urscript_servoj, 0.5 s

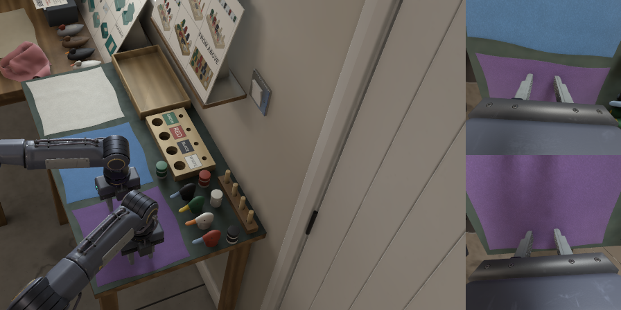R joints -17 49 8 54 -25 86 -58, 587 -68 21, 0 0 -100, 100 -10 0, 40. L joints -12 50 9 50 -26 87 -74, 605 110 20, 0 0 -100, 100 -9 0, 40. Torso joints 286. Base. Camera 279 -762 1362, 40 50 -76, 85 -51 11
servoj([-0.2970, 0.8618, 0.1413, 0.9400, -0.4318, 1.4939, -1.0085]) # right
rq_move(162) # right
servoj([-0.2146, 0.8734, 0.1606, 0.8738, -0.4544, 1.5265, -1.2897]) # left
rq_move(162) # left
set_torso([0.286])
set_base([0.000, 0.000, 0.0000])

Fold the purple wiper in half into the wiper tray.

servoj([-0.2935, 0.8630, 0.1423, 0.9539, -0.4333, 1.4799, -1.0131]) # right
servoj([-0.2133, 0.8709, 0.1593, 0.8932, -0.4609, 1.5026, -1.2918]) # left
